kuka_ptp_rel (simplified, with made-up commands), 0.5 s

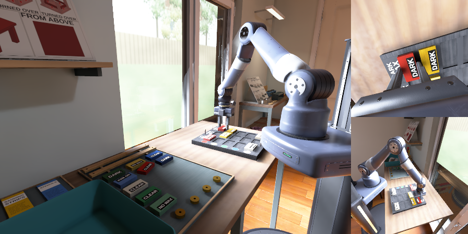R joints 77 58 82 0 40 58, 169 -475 48, 0 0 -100, -71 71 0, 39. Torso joints 577. Base. Camera 603 598 395, -12 -96 -24, -99 13 -1

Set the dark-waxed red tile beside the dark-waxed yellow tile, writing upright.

PTP_REL {A1 -0.11, A2 0.87, A3 -0.06, A4 -0.63, A5 -1.05, A6 0.61}
GRIP(30.0)
